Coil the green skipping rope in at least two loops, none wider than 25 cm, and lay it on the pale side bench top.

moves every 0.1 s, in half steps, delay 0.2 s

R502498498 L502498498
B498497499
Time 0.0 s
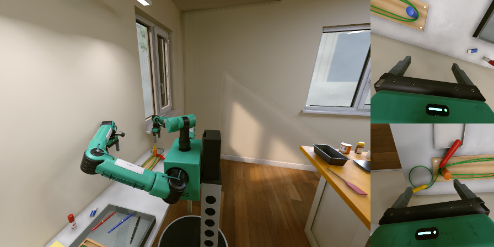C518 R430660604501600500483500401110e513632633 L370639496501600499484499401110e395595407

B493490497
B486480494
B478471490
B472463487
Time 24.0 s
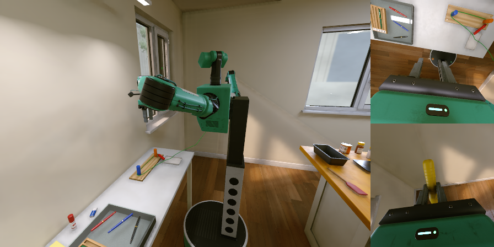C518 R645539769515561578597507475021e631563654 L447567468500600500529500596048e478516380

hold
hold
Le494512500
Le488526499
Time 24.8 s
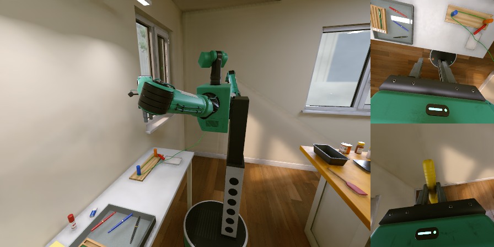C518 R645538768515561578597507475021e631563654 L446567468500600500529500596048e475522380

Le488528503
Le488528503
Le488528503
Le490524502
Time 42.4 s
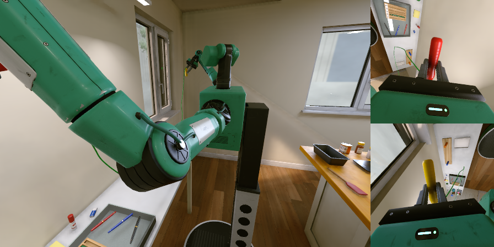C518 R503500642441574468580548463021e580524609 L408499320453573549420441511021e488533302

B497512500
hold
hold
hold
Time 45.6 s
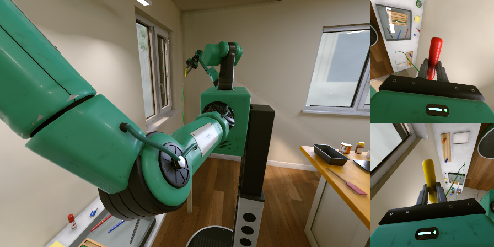C518 R502501635441574467580548463021e580524603 L408498312453574549420441512021e488533296

hold
hold
hold
hold
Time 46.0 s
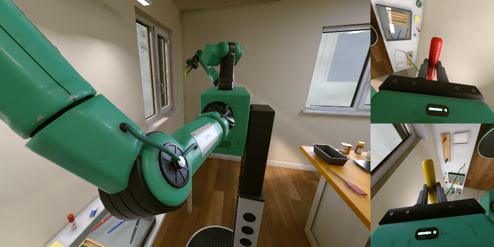C518 R502501635441574467580548463021e580524603 L408498312453574549420441512021e488533296

hold
hold
hold
hold
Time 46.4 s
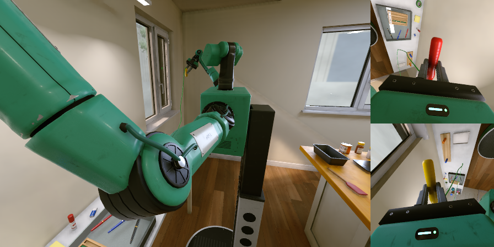C518 R502501635441574467580548463021e580524603 L408498312453574549420441512021e488533296

hold
hold
hold
hold
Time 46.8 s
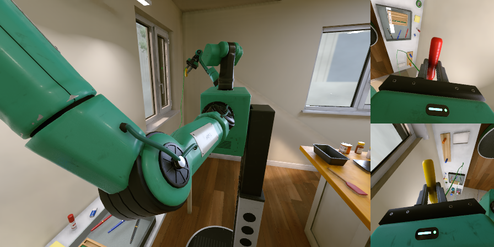C518 R502501635441574467580548463021e580524603 L408498312453574549420441512021e488533296

hold
R505518474502500496500 L517482527498506506500
R505542448506500490500 L531466559497512514500
R509558429507500486500 L542452582497516518500
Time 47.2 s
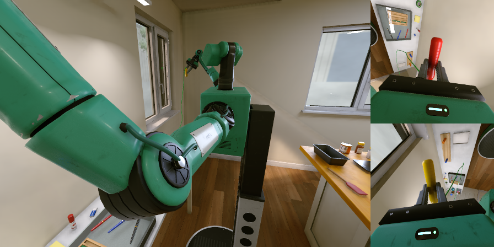C518 R502502633442575468580547463021e581526603 L409497315453573549421440513021e488533296

R510568419507500484500 L549444594497520520500
R508576410509500482500 L549442602495520522500
R507582404509500482500 L547442602495520522500
R507582404509500482500 L547444600495520522500
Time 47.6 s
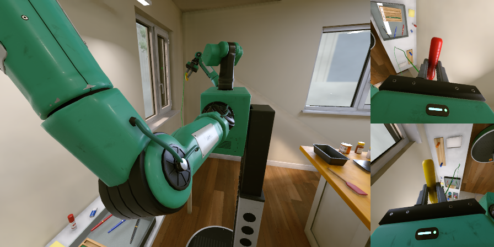C518 R504514618449582473584541465021e588538603 L417488331449569552431431524021e488532296

R507580402509500480500 L549442602493520524500e487468513
R507580402509498480500 L551442602493518524500e481466517
R507578404509498482500 L553440602493518524500e477462521
R508572414507500484500 L549442602493518524500
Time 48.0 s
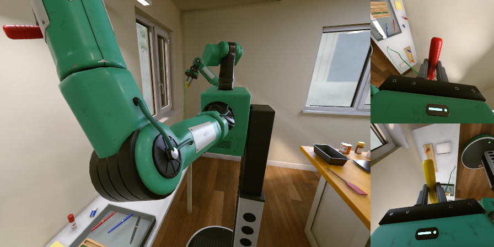C518 R504532598461590480589531468021e594547602 L426476354446563556448423536021e484525299

R506564422505500484500 L549442602493518524500
R505552438503500488500 L549444600493518524500
R504538454504500490500 L549442600493516524500
R505520476 L549442600493516526500
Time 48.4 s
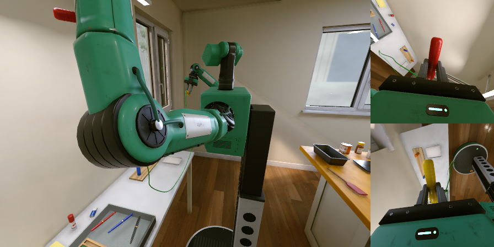C518 R506547580473595485593522470021e595549601 L436464376442556560468418547021e477515306

L551442602493516526500e478436547
L545444602491516526500e480436551
R504498498 L533450595487516529500e479440555
R502498498 L478484549483514521500e478478533
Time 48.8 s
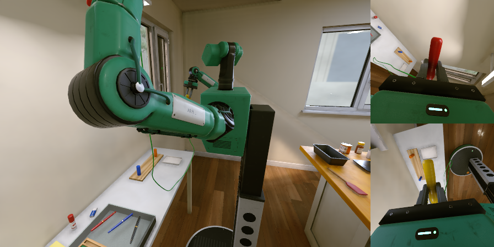C518 R506551576476596486593519470021e595548601 L446452398440549563490417555021e472501316

L422520498481512511500e478518507
L389542473482510505500e478536497
R498496490502500500500 L383548474482508503500
L387548492482508503500
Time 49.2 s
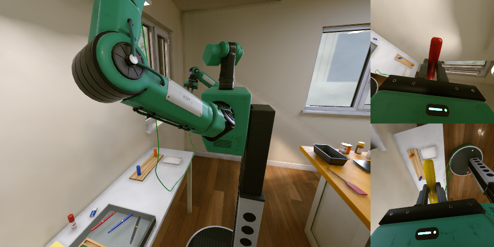C518 R507551576475596486593519470021e595548601 L437451407440550563506425566021e467502320

L393546513482508501500
L396544533482508501500
L400542547484508503500
L407544559484508503500
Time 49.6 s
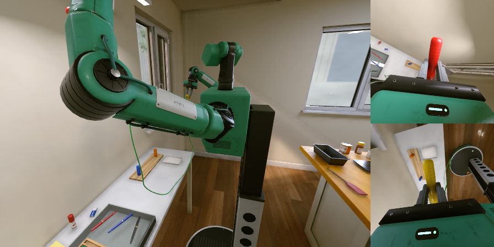C518 R506551575476596487593520470021e595548601 L412461406444558560511434574021e460505325

L411546566484508501500e461492560
L422546576484508501500e463488566
L434546585484508501500
L447546597484508501500
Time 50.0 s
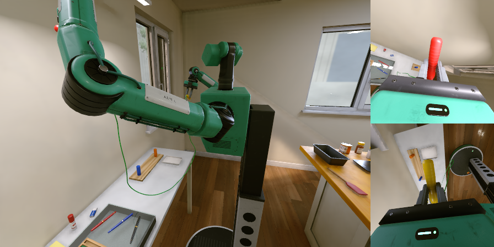C518 R506551576476596487593520470021e595549601 L391472420448565556517444581021e452504337

R504498500 L459544604484508501500
L471544610484510501500
L483546611486510499500
L499546608486510499500
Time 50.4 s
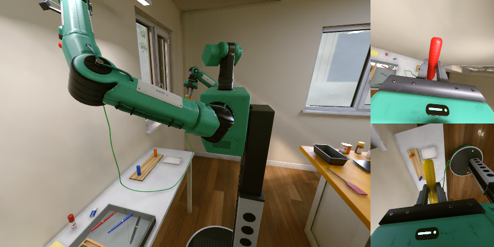C518 R506551576476596487593520470021e595549601 L379482441452572551523454586021e444502355

L513548607486510499500
L527548607486510499500
L539546602486510499500
L553548596486510499500
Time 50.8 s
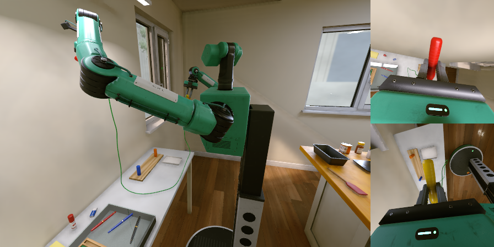C518 R506551576476596487593520470021e595549601 L379493466457578546529464589021e440501374

L566550589486510497500
L578552578486512497500
L585552568486512497500
L595552555486512497500
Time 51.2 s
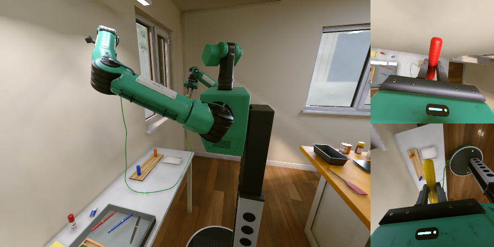C518 R506551576476596487593520470021e595549601 L393506489463584539536474590021e439501387

L602550543488512495500
L607552527488512495500e501498522
L605550513488512495500
L566530501492506496500
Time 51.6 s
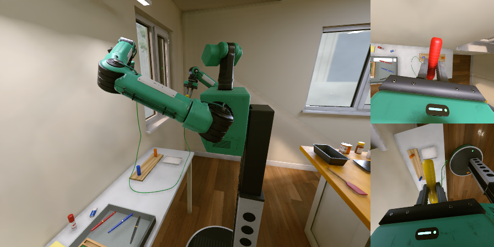C518 R506551576476596487593520470021e595548601 L411516499467588534542481589021e439501394

L526510497
hold
hold
hold
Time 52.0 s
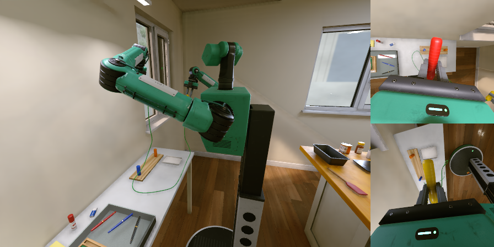C518 R506551576475596487593520470021e595548601 L423522501470590531545485588021e439501395

hold
R504496494 L504496494
R502496492
hold
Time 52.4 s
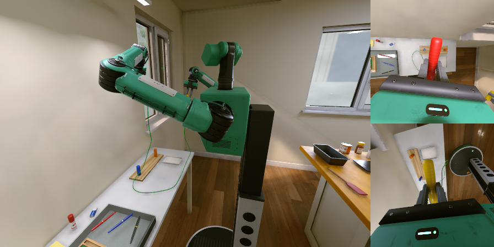C518 R506551576476596487593520470021e595548601 L422522501471590531545485588021e439501395

hold
hold
hold
L547520486494506496500
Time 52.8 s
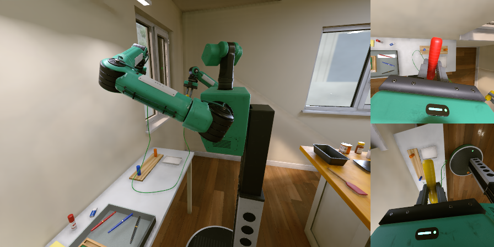C518 R506551575476596487593520470021e595548601 L422521500470590531545485588021e439501394

L593544475488510493500
R502496496 L606556461486510493500
L602556447488510493500
L591556429490510493500
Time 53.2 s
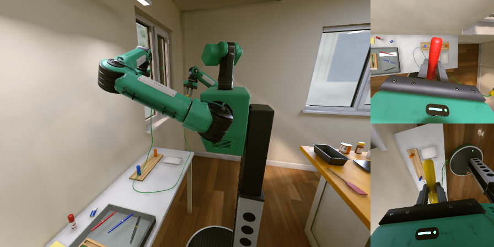C518 R506551575476596487593520470021e595548601 L434528498475593527549488586021e438502392

L578558416490510494500
L559560405490510494500
L543562398490512494500
L519564393490512494500
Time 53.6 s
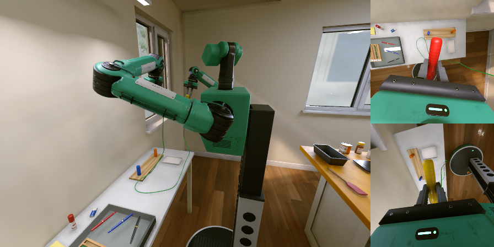C518 R506551575475596487593520470021e595548601 L454542480480596521556493583021e436506381

L499566394490514496500e497546408
L475570401488516497500
L456574410488518495500
L440576427488520495500
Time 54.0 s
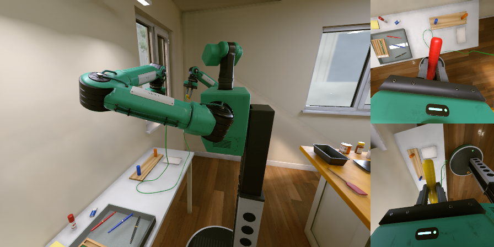C518 R506551575475596487593520470021e595548601 L455555461484597517563497577021e436516362

L429582443488524497500
L422586464488532497500
L421588484488538497500
L426592506488548497500e489544517
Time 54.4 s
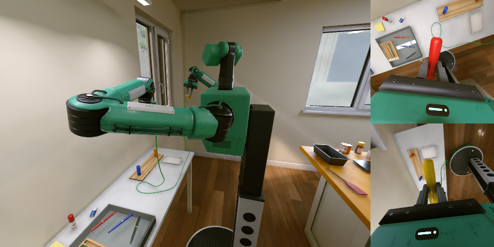C518 R506551575475596487593520470021e595548601 L442572447491599510575500566021e437531349

L433598523488556497500
L442598539488564497500
L452598550490572496500
L467598558494578498500
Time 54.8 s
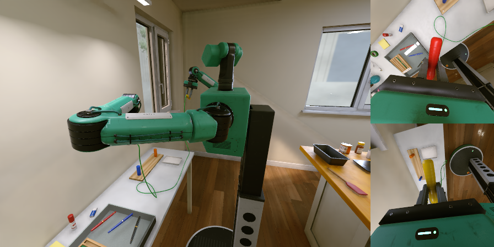C518 R506551575476596487593520470021e595548602 L424596451499600502596501527021e433541357

L479598565498584500500
L491600569502592502500
L499598568502596502500e494542578
L503590562502600502500
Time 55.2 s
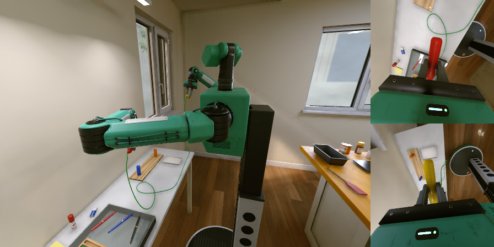C518 R506551575476596487593520470021e595548601 L419615462501600499597499474021e430552372

L501582554502602502500
L494574546502602502500
L490564543502602502500
L490562547500604502500
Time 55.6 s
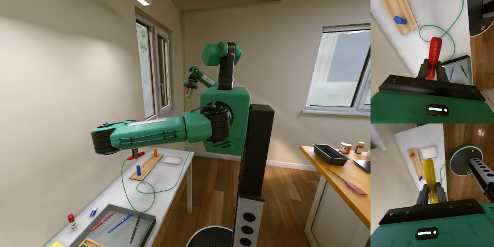C518 R506551575476596487593520470021e595548601 L419635475500600499553499415021e430560386

L499562556500600502500
L521568565500594500500
L547570568500586500500
L575566558502570502500
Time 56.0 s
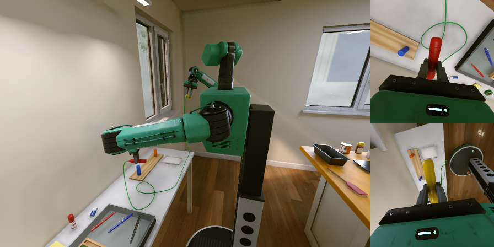C518 R506551575476596487593520470021e595548601 L417649486500600499481499402021e432567400

L594558541502552502500
L607554521502538500500
L612550502500532500500
L609550481500528500500
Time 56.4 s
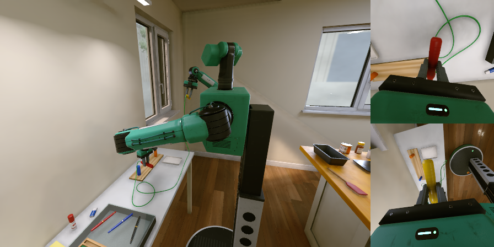C518 R506551575476596487593520470021e595548601 L437665498500600500435500424021e436575411

L604552463500528500500
L589558444500528500500
L570562426500530500500
L532570416500536498500
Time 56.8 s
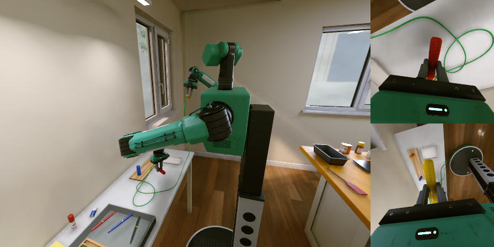C518 R506551575475596487593520470021e595548601 L456675493499600500422499438021e438581410

L494574414500538498500
L466568418500534500500
L454554428500528500500
L457540442500520500500
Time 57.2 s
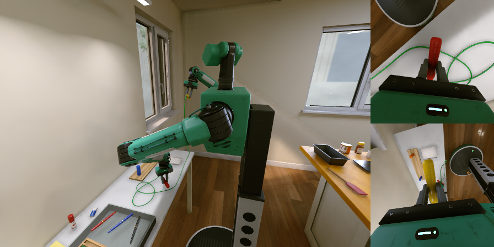C518 R506551575475596487593520470021e595548601 L461691476500600500408500460021e438586399

L468528458500514500500
L483514475
L496502490
hold
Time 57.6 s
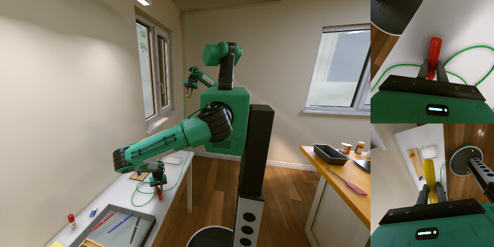C518 R506551575476596487593520470021e595548601 L453699465500600500404500473021e438586393

hold
hold
hold
L500500500
R502498496
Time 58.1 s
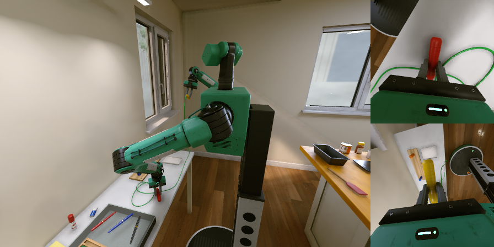C518 R506551575476596487593520470021e595548601 L452699465500600500404500473021e438586393

L500500500
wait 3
L502500498500502500518
hold
hold
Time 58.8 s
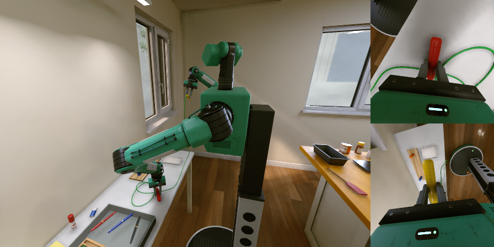C518 R506551575476596487593520470021e595548601 L452700465500600500404500474021e438586393

hold
hold
hold
hold
hold
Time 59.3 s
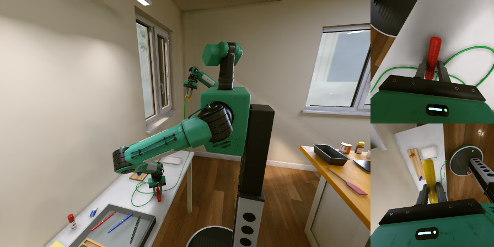C518 R506551575476596487593520470021e595548601 L452700465500600500403500474039e438586393

hold
hold
L500466496500498502500
L500430494500496502500
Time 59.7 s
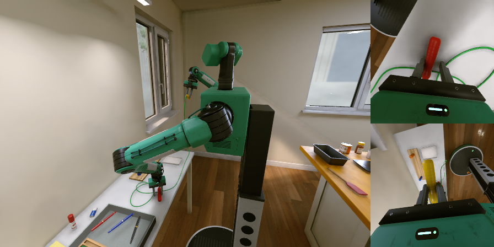C518 R506551575476596487593520470021e595548601 L452700465500600500403500474039e438586393

L495404488502492500500
L487392475504484500500
L465390446508466502500
L446394419512448501500
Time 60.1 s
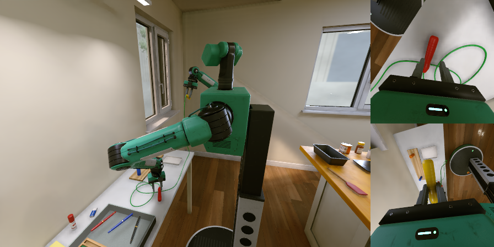C518 R506551575476596487593520470021e595548601 L451684463499600501405500469039e433575386

L435398403516438501500
L433400399518434499500
L433402399518434497500
R502498498 L437404397518436495500e553446359
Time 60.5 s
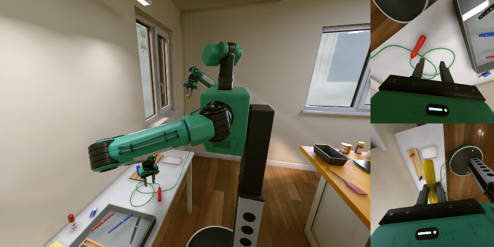C518 R506551575476596487593520470021e595548601 L440662447496599510424503436039e435561355

L452408388518444491500e569450362
L474414377517454487500e589456359
L500424368517466483500
L519432361515478481500
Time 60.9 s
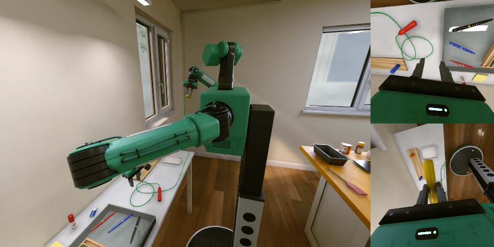C518 R506551575475596487593520470021e595548601 L428641424494598520459516410039e451551324

L529436358515484479500
L531436360515484477500
L531438360513484477500
L529438362513486477500
